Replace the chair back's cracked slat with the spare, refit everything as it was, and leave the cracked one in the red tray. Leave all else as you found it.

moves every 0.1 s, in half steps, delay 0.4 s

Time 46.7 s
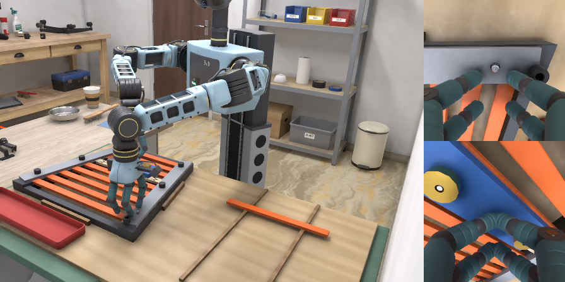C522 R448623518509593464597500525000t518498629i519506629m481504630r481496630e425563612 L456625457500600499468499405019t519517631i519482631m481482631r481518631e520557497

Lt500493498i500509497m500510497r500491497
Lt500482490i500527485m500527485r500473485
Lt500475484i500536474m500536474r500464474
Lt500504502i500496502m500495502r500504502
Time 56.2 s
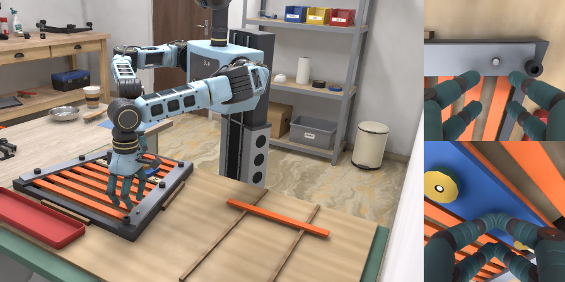C522 R448623518509593464597500525000t518498629i519506629m481504630r481496630e425563612 L456620457499600499468499405027t519522631i519478631m481479631r481521631e520555497

L524504443506500517500
L534510423508498524500
L536516421508498527500
L527514443506498520500
hold
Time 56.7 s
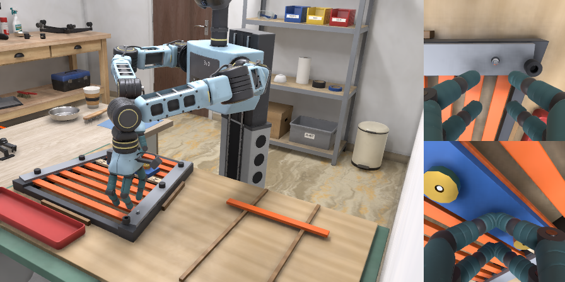C522 R448623518509593464597500525000t518498629i519506629m481504630r481496630e425563612 L456620456499600500468499405028t519522631i519478631m481479631r481522631e521555497

hold
L500500497499500501500
L499500499
hold
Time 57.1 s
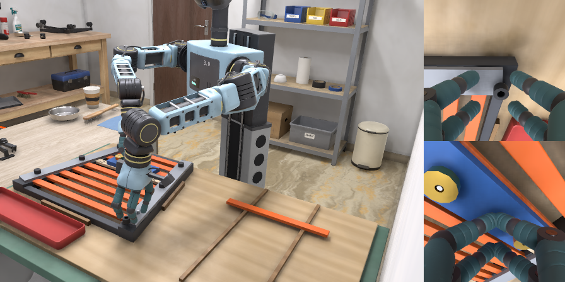C522 R448623518509593464597500525000t518498629i519506629m481504630r481496630e425563612 L461622444485599505469500405030t519523631i519477631m481477631r481523631e522560496

L497504500
L496508502
L497514503
L497516503
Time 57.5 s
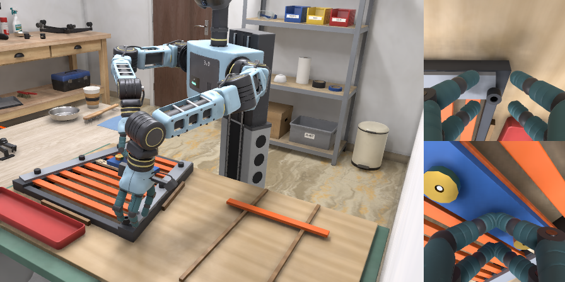C522 R448623518509593464597500525000t518498629i519506629m481504630r481496630e425563612 L462622443483599505469499405030t519523631i519477631m481477631r481523631e522561496

L499516501
L499514501
L499512501
L499510501
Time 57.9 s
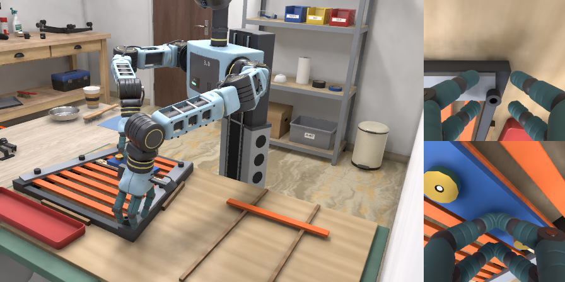C522 R448623518509593464597500525000t518498629i519506629m481504630r481496630e425563612 L462624443483599505469499405030t519523631i519477631m481477631r481523631e522561496

hold
hold
hold
hold
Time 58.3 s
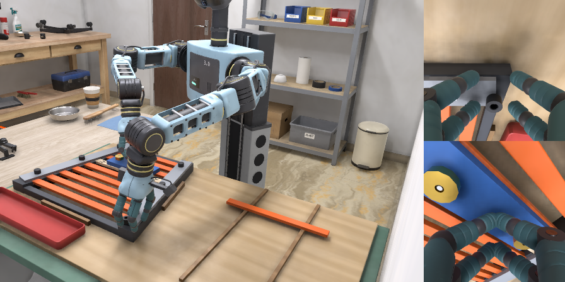C522 R448623518509593464597500525000t518498629i519506629m481504630r481496630e425563612 L461625443483599505469499405030t519523631i519477631m481477631r481523631e522562496

hold
L500502500t500495500i500505500m500505500r500495500
hold
Lt500495500i500505500r500495500
Lt500495500i500505500m500505500r500495500
Lt500495500i500505500m500504500r500495500
Lm500504500
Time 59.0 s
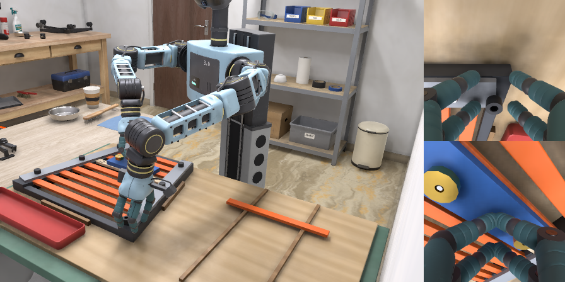C522 R448623518509593464597500525000t518498629i519506629m481504630r481496630e425563612 L461626443483599505469499405026t519521631i519479631m481479631r481521631e522562496

Lt500499499i500503499m500502499r500497499
Lt500496498i500507497m500509497r500492497
Lt500492496i500514494m500515494r500485493
Lt500490495i500516492m500519492r500482491
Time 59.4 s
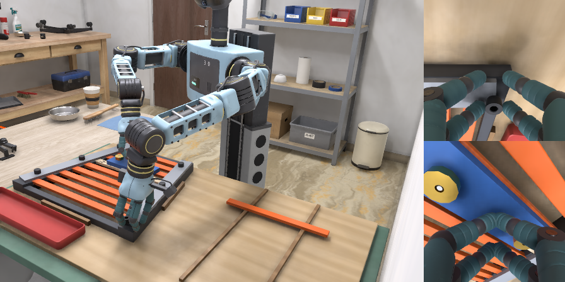C522 R448623518509593464597500525000t518498629i519506629m481504630r481496630e425563612 L461626443483598505469499405014t519515631i519485631m481483631r481516631e522562496

Lt500492497i500512494r500482492
Lt500498500i500503499m500514495r500487495
Lt500505502i500493503m500503499r500497499
Lt500505502i500493503m500502499r500498500
